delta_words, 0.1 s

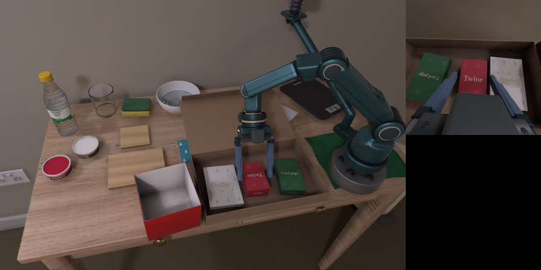R 158 636 477, 8 83 -56, -99 0 -14, 74. Camera 676, 2 71 70, 100 -2 0

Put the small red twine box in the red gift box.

R down 10 tipaway 1
